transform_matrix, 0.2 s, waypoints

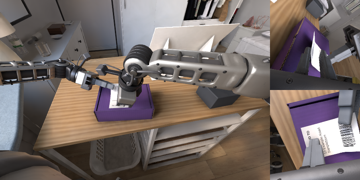R 355 189 905, 6 37 -93, 91 37 20, 0. L 406 253 920, 21 -93 -30, -74 -35 57, 20. Base. Head 22 44. Camera 115 30 1238, 67 27 -69, 38 -93 0
right matrix: -0.415 0.908 0.060 0.355 0.855 0.366 0.368 0.189 0.312 0.204 -0.928 0.905; gripper: 0.000
left matrix: 0.638 -0.741 0.212 0.406 -0.101 -0.353 -0.930 0.253 0.764 0.572 -0.300 0.920; gripper: 0.020
base: 0.000 0.000 0.000
head: 0.385 0.769

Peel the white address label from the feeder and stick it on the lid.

right matrix: -0.413 0.909 0.056 0.355 0.857 0.367 0.362 0.188 0.308 0.198 -0.930 0.900
left matrix: 0.637 -0.740 0.214 0.407 -0.098 -0.354 -0.930 0.254 0.764 0.572 -0.298 0.922
